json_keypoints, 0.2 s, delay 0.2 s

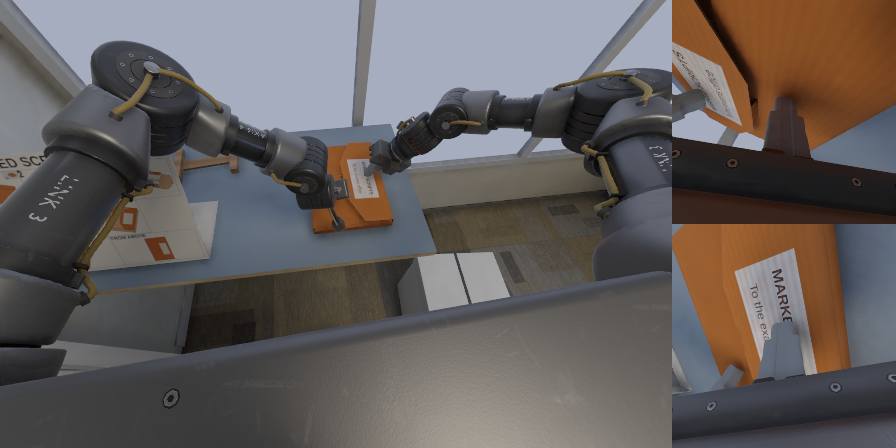R 613 -192 55, 27 48 -84, -3 -86 -50, 0. L 555 -74 48, 56 -24 -79, 8 97 -24, 0. Base. Camera 115 -11 623, 50 -8 -86, -16 -99 0
{"right": {"points": [580.0, -248.9, 155.3, 613.1, -183.1, 60.0, 612.5, -200.4, 50.0]}, "left": {"points": [487.5, -44.6, 143.0, 555.9, -64.3, 45.9, 554.4, -83.6, 50.8]}, "base": [0.0, 0.0, 0.000]}

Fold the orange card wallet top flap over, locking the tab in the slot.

{"right": {"points": [581.3, -247.0, 148.4, 614.4, -181.1, 53.2, 613.8, -198.8, 42.9]}, "left": {"points": [488.5, -45.0, 138.0, 556.1, -64.6, 40.3, 554.5, -84.0, 45.1]}}
